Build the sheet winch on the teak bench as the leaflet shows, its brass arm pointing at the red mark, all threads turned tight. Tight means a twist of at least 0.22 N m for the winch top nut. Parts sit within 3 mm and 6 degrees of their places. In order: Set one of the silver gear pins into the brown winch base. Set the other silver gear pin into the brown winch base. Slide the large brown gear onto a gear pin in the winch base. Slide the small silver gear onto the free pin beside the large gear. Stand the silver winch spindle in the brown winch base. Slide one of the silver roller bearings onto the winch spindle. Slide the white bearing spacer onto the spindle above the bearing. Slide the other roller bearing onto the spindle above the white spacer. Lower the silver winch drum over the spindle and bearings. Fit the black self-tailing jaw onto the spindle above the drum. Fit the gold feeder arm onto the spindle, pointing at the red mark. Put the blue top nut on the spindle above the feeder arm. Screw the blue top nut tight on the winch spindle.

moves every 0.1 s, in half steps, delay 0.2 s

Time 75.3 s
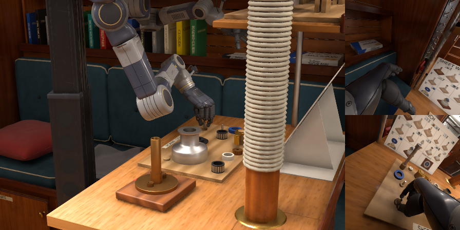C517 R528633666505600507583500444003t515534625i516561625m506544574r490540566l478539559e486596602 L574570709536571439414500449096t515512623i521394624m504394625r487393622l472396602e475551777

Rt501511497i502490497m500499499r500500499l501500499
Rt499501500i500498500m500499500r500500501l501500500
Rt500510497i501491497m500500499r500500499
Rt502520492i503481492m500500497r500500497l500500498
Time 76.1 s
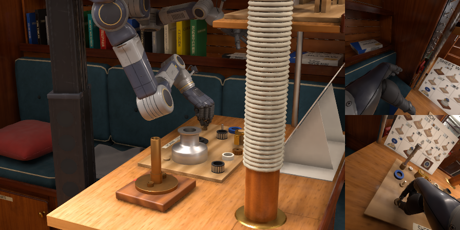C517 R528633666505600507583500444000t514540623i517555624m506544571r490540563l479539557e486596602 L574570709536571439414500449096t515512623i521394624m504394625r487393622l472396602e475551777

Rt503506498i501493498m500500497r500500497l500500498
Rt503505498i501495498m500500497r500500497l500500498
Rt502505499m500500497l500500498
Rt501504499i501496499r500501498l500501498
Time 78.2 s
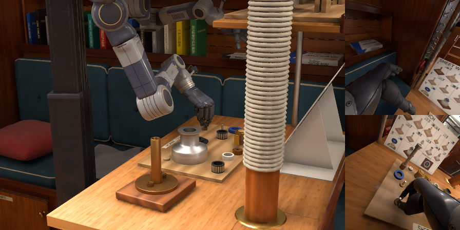C517 R528633666505600507583500444000t516539624i516556625m507544568r490541560l479540555e486596602 L574570709536571439414500449096t515512623i521394624m504394625r487393622l472396602e475551777

Rt500499500i500501500m500500501r500499501l500499501
Rt500497500i499502500
Rt500496500i499504500r500500501
Rt500495500i499505500
Rt500494500i500505500m500500502r500500502l501500502
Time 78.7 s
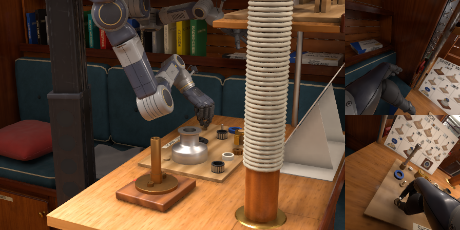C517 R528633666505600507583500444000t515537624i516558625m507544568r490541561l478539555e486596602 L574570709536571439414500449096t515512623i521394624m504394625r487393622l472396602e475551777

Ri500504500
Rt500497500m500500502r500500502
Ri499501500m499500502r500500502l500500502
Rt500499500m499500502r500500502
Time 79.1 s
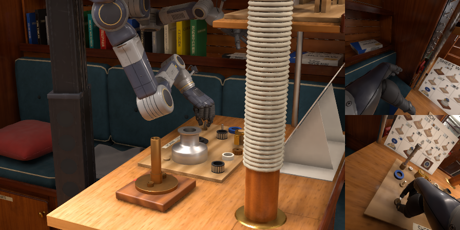C517 R528633666505600507583500444008t515531624i516563625m507544570r490541563l479539557e486596602 L574570709536571439414500449096t515512623i521394624m504394625r487393622l472396602e475551777

Rm500500502r500500502l500500502
Rm500500502r500500502
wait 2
R500500500m500500501
hold
R500498502
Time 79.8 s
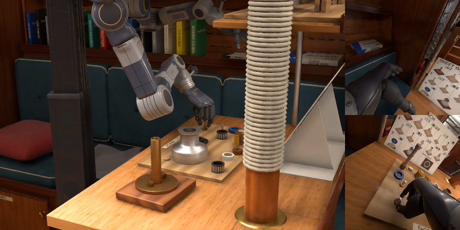C517 R528633666505600507583500444009t515530624i515564625m506544574r490541566l479539559e486596602 L574570709536571439414500449096t515512623i521394624m504394625r487393622l472396602e475551777

R500498502502500500500
hold
hold
Rt500503500i501497500
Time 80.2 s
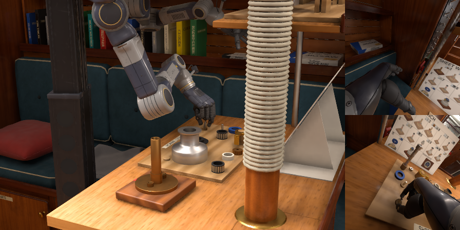C517 R529633666505600507583500444009t515530624i515564625m506544574r490541566l479539559e486596602 L574570709536571439414500449096t515512623i521394624m504394625r487393622l472396602e475551777

Rt500504500i501496500
Rt500504500
Rt500504500i500496500
Rt500504500i500496500
Rt500503499i500497499
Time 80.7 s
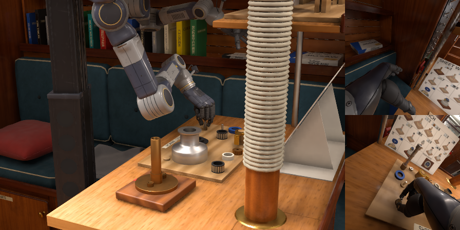C517 R529633666505600507583500444003t515534624i516560625m506544574r490541566l479539559e486596602 L574570709536571439414500449096t515512623i521394624m504394625r487393622l472396602e475551777

Rt501515495i502485494m500500498r500500498l500500498
Rt500504499i500496499m500499500r500499500l501500500
Rt502515495i503485495m500500498r500500498l500500499
Rt504528487i506473486m500500497r500500497l500500497
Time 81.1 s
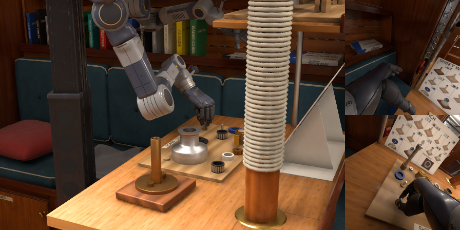C517 R529633666505600507583500444000t515537624i516556624m506544573r490540565l479539558e486596602 L574570709536571439414500449096t515512623i521394624m504394625r487393622l472396602e475551777

Rt505533483i507468482m500500497l500500497
Rt504528486i505473485m500500497r500500497
Rt503525488i505475487m500500497r500500497l501501498
Rt503522491i504478490m500500497l501501498
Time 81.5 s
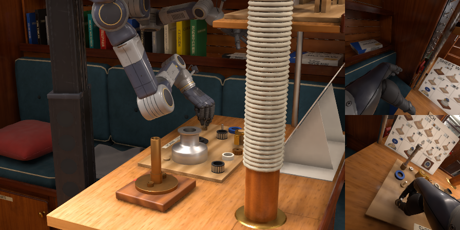C517 R529633666505600507583500444000t515539623i516555625m506544570r490540562l479539556e486596602 L574570709536571439414500449096t515512623i521394624m504394625r487393622l472396602e475551777

Rt502518493i503481492m500500497r500500497l501501498
Rt502516494i502484493m500500497r500501497l500500498
Rt502512496i499487495m500500497l500500498
Rt506508498i497490496m500500497
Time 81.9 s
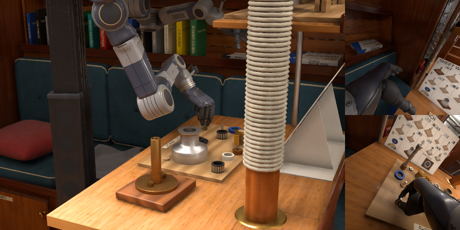C517 R529633666505600507583500444000t512540623i521554625m506544567r490541559l479540553e486596602 L574570709536571439414500449096t515512623i521394624m504394625r487393622l472396602e475551777

Rt508508497i502492497r499501498l500501499
Rt507507498i501494498m500501498l500501499
Rt504506498i500496498r499501499
Rt502508498i501493498m500501500r500501500
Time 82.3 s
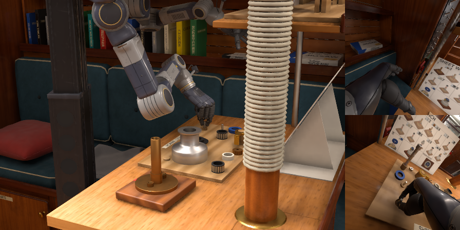C517 R529633666505600507583500444000t516537624i517555625m507544564r490542556l478541552e486596602 L574570709536571439414500449096t515512623i521394624m504394625r487393622l472396602e475551777

Rt501512496i501489496
R498498498t501515494i502485494
R496498496t501514495i502486494
Rt501512496i502487495m500500499
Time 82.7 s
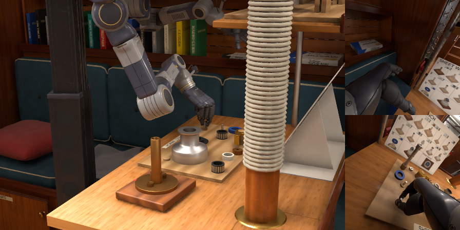C517 R529633666505600507583500444000t516538624i516556625m507545563r490542556l478541551e486596602 L574570709536571439414500449096t515512623i521394624m504394625r487393622l472396602e475551777

Rr500501499
Rt501513496
hold
R498500498
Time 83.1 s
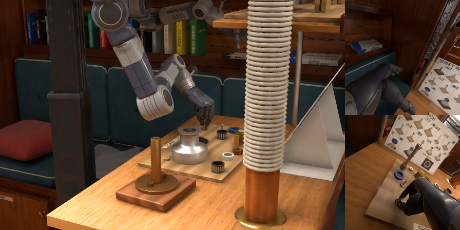C517 R528633666505600507583500444000t516538624i516555625m507545563r490543556l478541551e486596602 L574570709536571439414500449096t515512623i521394624m504394625r487393622l472396602e475551777

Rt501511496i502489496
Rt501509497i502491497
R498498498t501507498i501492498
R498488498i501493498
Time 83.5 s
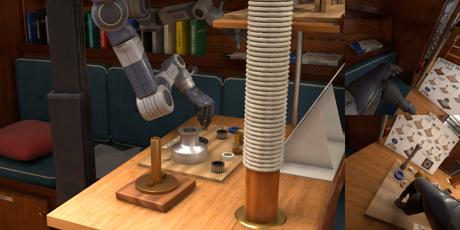C517 R528633666505600507583500444000t516538624i516556625m507545563r490543556l478541551e486596602 L574570709536571439414500449096t515512623i521394624m504394625r487393622l472396602e475551777

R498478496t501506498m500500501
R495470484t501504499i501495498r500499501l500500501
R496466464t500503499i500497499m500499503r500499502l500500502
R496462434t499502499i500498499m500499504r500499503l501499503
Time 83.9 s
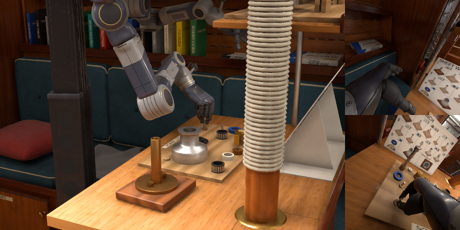C517 R528629665505600507583500445000t516537624i516556625m507545563r490543556l478541551e486596601 L574570709536571439414500449096t515512623i521394624m504394625r487393622l472396602e475551777

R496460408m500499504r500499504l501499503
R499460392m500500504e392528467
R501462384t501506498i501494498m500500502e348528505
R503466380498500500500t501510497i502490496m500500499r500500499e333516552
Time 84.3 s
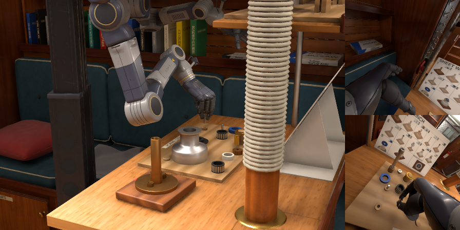C517 R528621647505600508583501445000t516537624i516557625m507544568r490541560l479540555e470601593 L574570709536571439414500449096t515512623i521394624m504394625r487393622l472396602e475551777

R503468380t502514495i503485494m500500497r500501498l500501498e361498577
R502470378t502516495i503484494r500501497e408490570
R504472375t502518493i503483493m500500497e453490547
R506472375i502482492r499501498l500501498e488494529
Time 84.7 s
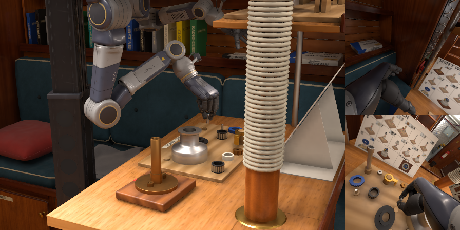C517 R529613621504600508583501445000t516538624i517555625m507544566r490542559l479541553e441602606 L574569709536570439414500449096t515512623i521394624m504394625r487393622l472396602e475551777

R504472375t501515494i501484493m500501498r499501498
R502472376t502512496i501486495m500501498
R498470378498500500500t501511496i502488495l500500499
R495470380t501510497i502489496
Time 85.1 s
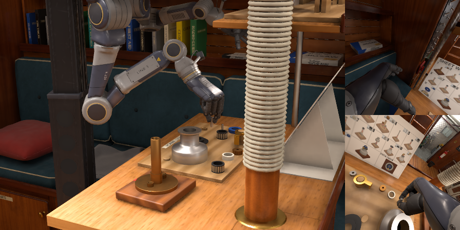C517 R530607593504600508583501445000t516538624i516555625m507545564r490543556l478542552e443601610 L574570709536571439414500449096t515512623i521394624m504394625r487393622l472396602e475551777

R491470380t501509497i502490496
R484472379t501508497i501492497
R476472379498502500500
R465470384e528494436
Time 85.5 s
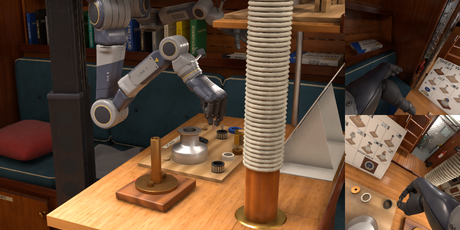C517 R528601567504600507583501445000t516537624i516555625m507545563r490543556l478542551e453603600 L574570709536571439414500449096t515512623i521394624m504394625r487393622l472396602e475551777

R453470391t501511497i502489496e516492435
R434470402t501514496i502486495
R417472415500500498500t502515495i503486494
R398480438t502513495i503487495
